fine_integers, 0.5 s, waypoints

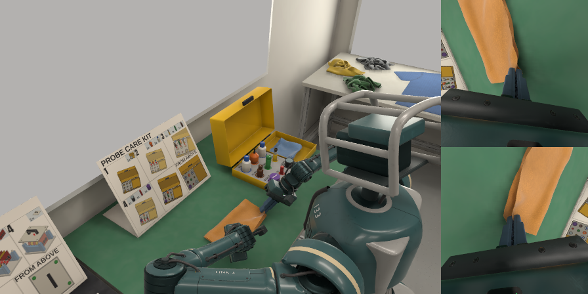R 380 -169 826, 44 38 -81, 61 55 58, 2. L 383 46 825, 45 -38 -81, -62 53 -58, 2. Base. Camera -57 705 1753, 49 -67 -56, -81 -59 0
38035,-16926,82590,11306,25247,7976,160,38324,4556,82546,-11586,25120,-8075,167,0,0,0

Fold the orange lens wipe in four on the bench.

37873,-17085,82568,11476,25543,7446,1660,38148,4743,82537,-11718,25410,-7561,1667,-7,-10,0
